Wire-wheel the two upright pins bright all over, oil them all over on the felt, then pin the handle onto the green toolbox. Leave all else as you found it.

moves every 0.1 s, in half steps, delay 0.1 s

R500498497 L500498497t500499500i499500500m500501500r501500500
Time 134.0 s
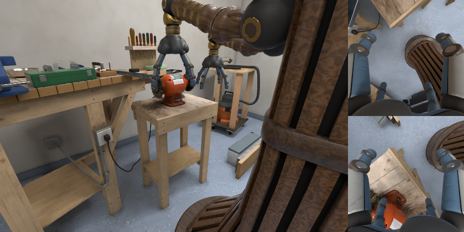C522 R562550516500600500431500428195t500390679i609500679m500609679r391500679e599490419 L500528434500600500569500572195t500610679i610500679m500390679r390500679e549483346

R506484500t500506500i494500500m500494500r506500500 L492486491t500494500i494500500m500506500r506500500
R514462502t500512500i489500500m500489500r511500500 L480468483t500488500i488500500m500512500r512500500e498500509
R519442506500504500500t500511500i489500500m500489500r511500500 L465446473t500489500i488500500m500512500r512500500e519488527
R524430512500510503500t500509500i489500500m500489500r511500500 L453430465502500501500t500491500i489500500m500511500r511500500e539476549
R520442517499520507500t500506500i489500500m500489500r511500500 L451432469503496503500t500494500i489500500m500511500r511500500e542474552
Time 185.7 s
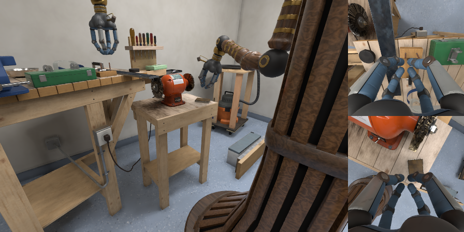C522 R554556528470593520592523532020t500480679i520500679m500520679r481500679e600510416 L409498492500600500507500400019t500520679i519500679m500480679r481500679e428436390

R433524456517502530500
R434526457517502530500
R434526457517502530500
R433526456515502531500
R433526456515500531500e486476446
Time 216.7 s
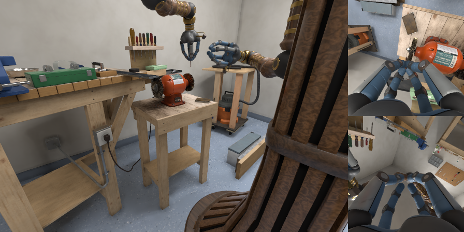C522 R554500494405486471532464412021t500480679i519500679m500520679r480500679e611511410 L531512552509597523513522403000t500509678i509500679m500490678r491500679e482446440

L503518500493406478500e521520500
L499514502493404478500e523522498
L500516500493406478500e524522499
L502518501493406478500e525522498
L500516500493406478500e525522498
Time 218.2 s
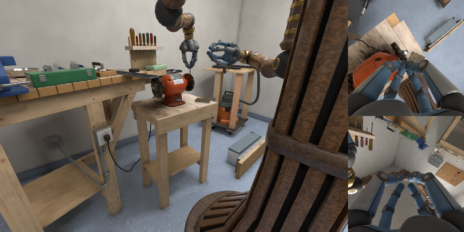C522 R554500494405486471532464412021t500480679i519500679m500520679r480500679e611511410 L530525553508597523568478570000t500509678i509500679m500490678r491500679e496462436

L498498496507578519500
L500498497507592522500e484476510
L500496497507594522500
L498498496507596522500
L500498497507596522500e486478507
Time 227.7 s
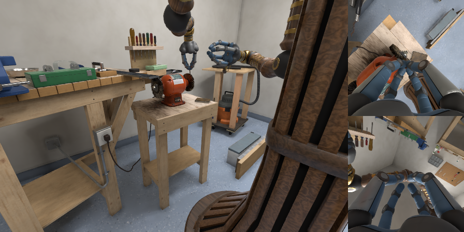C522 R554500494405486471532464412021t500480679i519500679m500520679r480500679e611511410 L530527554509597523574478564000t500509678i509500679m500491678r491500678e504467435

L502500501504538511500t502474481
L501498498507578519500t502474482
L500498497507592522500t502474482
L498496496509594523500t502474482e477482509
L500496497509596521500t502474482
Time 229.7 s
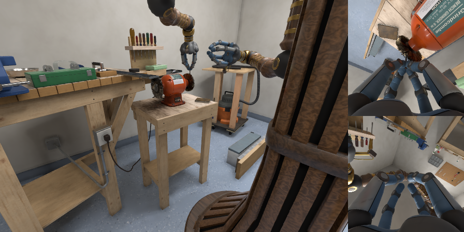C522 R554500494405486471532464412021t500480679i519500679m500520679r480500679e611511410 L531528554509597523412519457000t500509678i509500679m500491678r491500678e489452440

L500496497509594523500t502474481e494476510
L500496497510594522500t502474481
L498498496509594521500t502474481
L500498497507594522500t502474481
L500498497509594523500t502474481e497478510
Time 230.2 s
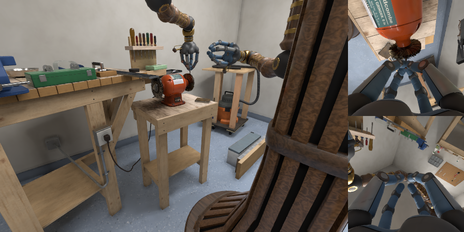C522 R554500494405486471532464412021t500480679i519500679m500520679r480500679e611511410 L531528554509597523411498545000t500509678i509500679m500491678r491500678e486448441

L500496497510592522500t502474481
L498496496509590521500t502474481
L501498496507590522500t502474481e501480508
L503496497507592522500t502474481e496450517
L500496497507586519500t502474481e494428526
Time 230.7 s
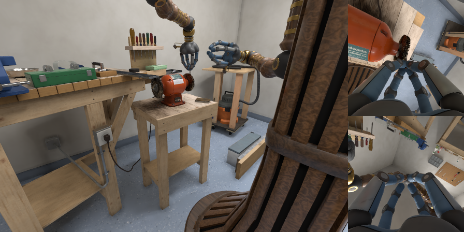C522 R554500494405486471532464412021t500480679i519500679m500520679r480500679e611511410 L531528554508597523481479596000t500509678i509500679m500491678r491500678e484443443

L497496497505554512500t502474481
L498496496502520504500t502474481e502482507
Lt502474481
Lt502474481
Lt502474481
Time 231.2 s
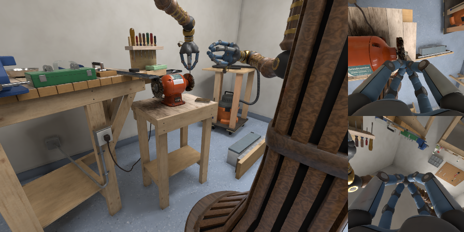C522 R554500494405486471532464412021t500480679i519500679m500520679r480500679e611511410 L531528554509597523516476596000t500509678i509500679m500491678r491500678e483432446

L500498497t502474481
Lt502474481
Lt502474481m498541465
Lt502474481
Lt502474481
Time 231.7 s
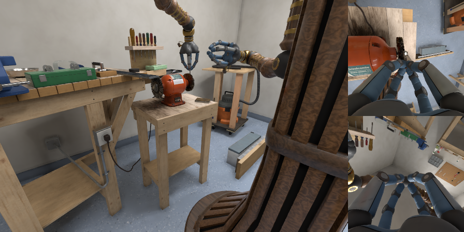C522 R554500494405486471532464412021t500480679i519500679m500520679r480500679e611511410 L531528554509597523516476596000t500509678i509500679m500491678r491500678e483432446

Lt502474481
Lt502474481
Lt502474481
Lt502474481
Lt502474481i455497459
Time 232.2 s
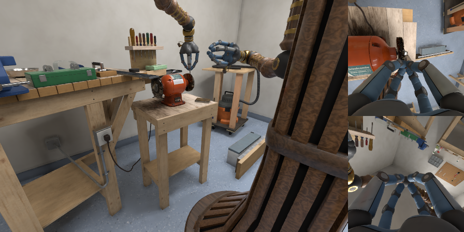C522 R554500494405486471532464412021t500480679i519500679m500520679r480500679e611511410 L531528554509597523516476596000t500509678i509500679m500491678r491500678e483432446

Lt502473481
Lt503473481
Lt503474481
Lt503474481
Lt503474481
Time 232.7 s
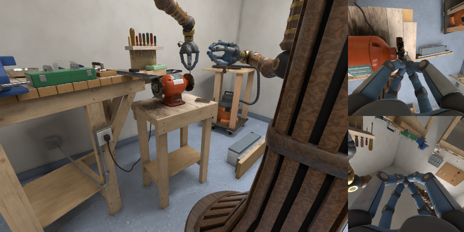C522 R554500494405486471532464412021t500480679i519500679m500520679r480500679e611511410 L531528554509597523516476596000t500509678i509500679m500491678r491500678e483432446

Lt503474481
Lt503474481
Lt503473481
Lt503473481
Lt503473481
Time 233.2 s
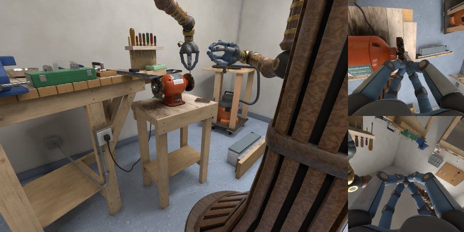C522 R554500494405486471532464412021t500480679i519500679m500520679r480500679e611511410 L531528554509597523516476596000t500509678i509500679m500491678r491500678e483432446

Lt503474481
Lt503473481
Lt503473481
Lt503473481
Lt503473481
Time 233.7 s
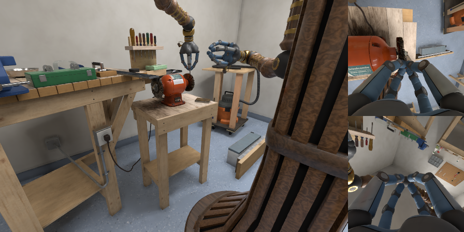C522 R554500494405486471532464412021t500480679i519500679m500520679r480500679e611511410 L531528554509597523516476596000t500509678i509500679m500491678r491500678e483432446

L498502496t503473480
L498504496500490497500t503473480m498540465e507516498
L498502496496454489500t503473480e510550485
L498500496494422482500t503473481e517572480
L498500496494410479500t503474481
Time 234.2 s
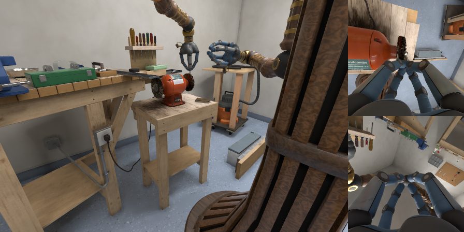C522 R554500494405486471532464412021t500480679i519500679m500520679r480500679e611511410 L531529554509597523491478597000t500509678i509500679m500491678r491500678e483437445

L498498496493408478500t503474481
L498498496491408479500t503473481
L500498497491408479500t503473480
L500498497491408479500t503473480
L498498496491410479500t503473480
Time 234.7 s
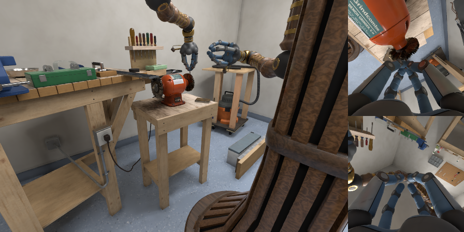C522 R554500494405486471532464412021t500480679i519500679m500520679r480500679e611511410 L530529554509597523416495554000t500509678i509500679m500491678r491500678e486447441

L498498496494410479500t503473480e507510498
L500500497494408479500t503473480
L500498497491406479500t503473480
L501498496490404478500t503473480
L498498496493404478500t503473480
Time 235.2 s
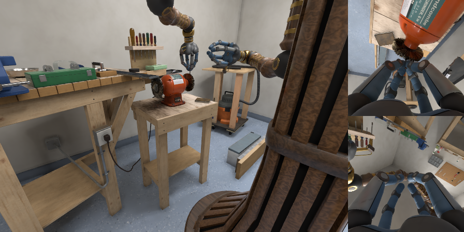C522 R554500494405486471532464412021t500480679i519500679m500520679r480500679e611511410 L531529554509597523407516468000t500509678i509500679m500491678r491500678e488451440

L498498496493406478500t503473480e513512498
L500498497493406478500t503473480
L500496497493404478500t503473481i455498459
L500500494491404477500t503473481
L498498496493406478500t503473481e513510500
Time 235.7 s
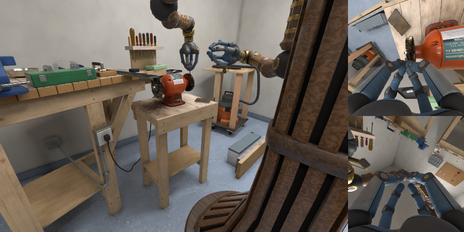C522 R554500494405486471532464412021t500480679i519500679m500520679r480500679e611511410 L531529554509597523475525407000t500509678i509500679m500491678r491500678e492456438

L500498497491406479500t503473480
L498498496491406479500t503473480
L498498496493404478500t503473480
L497498497493404478500t503473480m498540466
L500500497493406478500t503473480
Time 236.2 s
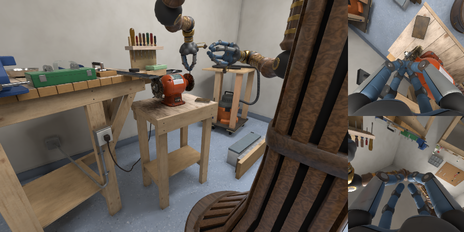C522 R554500494405486471532464412021t500480679i519500679m500520679r480500679e611511410 L530529554509597523564512424000t500509678i509500679m500491678r491500678e496461437

L500498497493406478500t503473480e517506501
L500498494491404479500t503473480
L498498496491404479500t503473480
L500498497493406478500t503473480
L500498497493406478500t503473480
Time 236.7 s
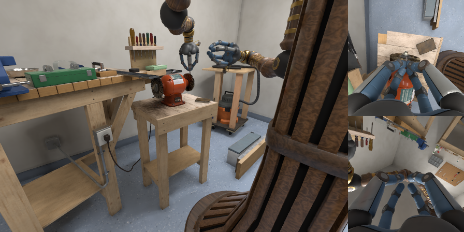C522 R554500494405486471532464412021t500480679i519500679m500520679r480500679e611511410 L530529554509597523599490505000t500509678i509500679m500491678r491500679e501465436

L498498496491404479500t503473480e517506501
L500498497491410479500t503473480
L501500498495442488500t503473480
L504502501500484497500t503473480
L503500500505534510500t503473480m499540466
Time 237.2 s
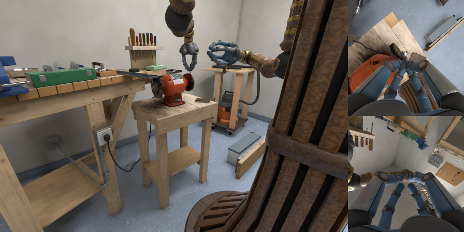C522 R554500494405486471532464412021t500480679i519500679m500520679r480500679e611511410 L531529554509597523569477569000t500509678i509500679m500490678r491500679e506467435

L501498498507576519500t503473480
L500496497509592523500t503473480e481482507
L501496496510594522500t503473480
L500496497509594521500t503473480
L500498497507596522500t503473480
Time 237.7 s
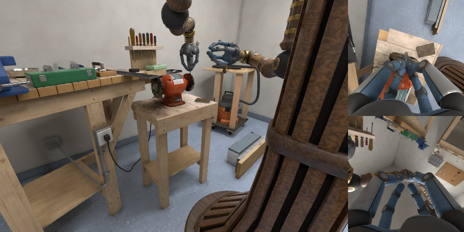C522 R554500494405486471532464412021t500480679i519500679m500520679r480500679e611511410 L531530555508597524600491502000t500509678i509500679m500490678r491500678e502465436

L500498497507596522500t503473480e482478511
L501498496507594522500t503473480
L498496496507594522500t503473480
L500496497509594521500t503473480r545502458
L500496497509594521500t503473480e485478508
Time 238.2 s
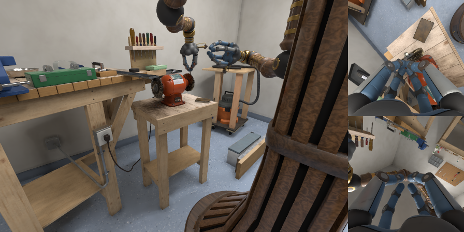C522 R554500494405486471532464412021t500480679i519500679m500520679r480500679e611511410 L531530555508597523561513422000t500509678i509500679m500490678r491500678e498461437

L498498496507594522500t503473480
L498498496509596523500t503473480
L500498497507596522500t503473480
L500496497507594522500t503473480e488478511
L500496497509594521500t503473480
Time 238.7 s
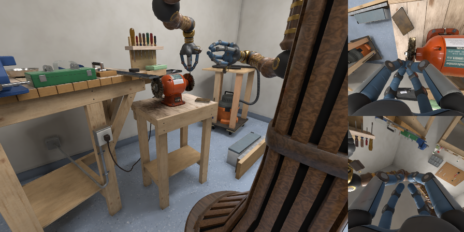C522 R554500494405486471532464412021t500480679i519500679m500520679r480500679e611511410 L531530555509597523472524407000t500509678i509500679m500490678r491500678e494457439

L498496496509594521500t503473480
L500498497509594523500t503473480
L500496497509594523500t503473480e494476510
L501496496507594522500t503473480
L500498497507594522500t503473480
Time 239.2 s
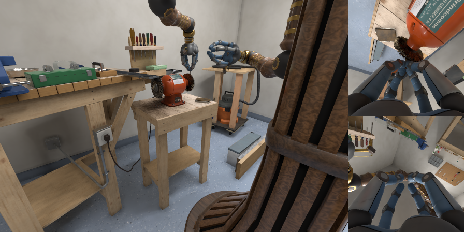C522 R554500494405486471532464412021t500480679i519500679m500520679r480500679e611511410 L531530555508597523406516469000t500509678i509500679m500491678r491500678e490452440

L500498497509594521500t503473480
L500498494509592521500t503473480e492482506
L500496497509590521500t503473480m498540466
L500496497509590521500t503473480
L501498496507590522500t503473480r545501458
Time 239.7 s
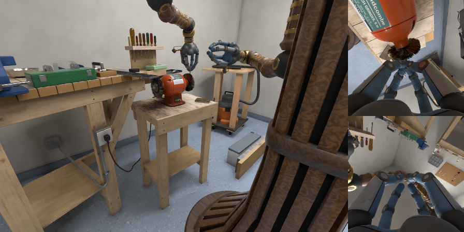C522 R554500494405486471532464412021t500480679i519500679m500520679r480500679e611511410 L531530555509597523417495555000t500509678i509500679m500491678r491500678e487447442

L500498497510592522500t503473480e495480509
L500496497509592521500t503473480
L498496496507590522500t503473480e494464510
L500496497509590521500t503473480e492438522
L498496496505566515500t503473480e494442519
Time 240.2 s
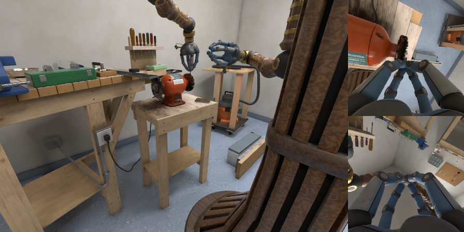C522 R554500494405486471532464412021t500480679i519500679m500520679r480500679e611511410 L531530555509597523492478597000t500509678i509500679m500490678r491500678e485441444

L498496496503528505500t503473480
Lt503473480
L498498496500500500500t503473480
Lt503473480
Lt503473480
